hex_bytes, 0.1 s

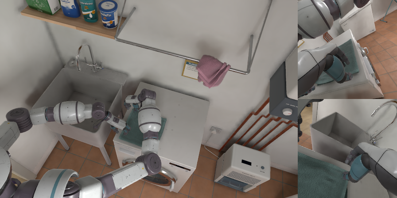R -79 1362 838, -1 100 0, -89 0 46, 33, tips 21 31 153, 30 85 154, 6 85 154. L -145 1359 643, 8 100 -2, -98 8 16, 34, tips 22 -31 153, 30 -85 155, 6 -86 155. Camera 2265, 3 83 56, 100 -4 0

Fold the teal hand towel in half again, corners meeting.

8087FF885800800800B7E8008008008008008008008117FD8067F988C800800800B5F800800800800800800800800800
